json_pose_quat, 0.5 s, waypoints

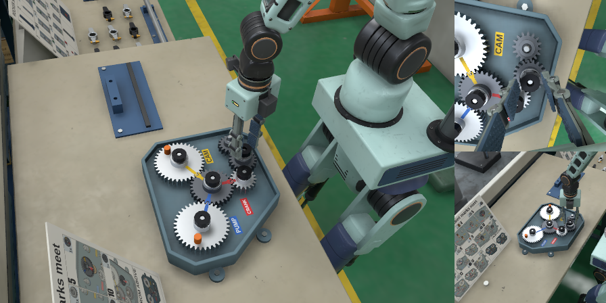R 299 -32 101, 0 0 -100, -91 -41 1, 40. Base. Camera 605 551 828, -27 -60 -75, -94 34 7
{"arm": {"position": [0.299, -0.032, 0.101], "rotation": [0.003, 0.841, -0.541, -0.001], "gripper": 0.040}, "base": [0.000, 0.000, 0.000]}

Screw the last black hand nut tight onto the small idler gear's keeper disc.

{"arm": {"rotation": [0.002, 0.841, -0.541, 0.000], "gripper": 0.018}}
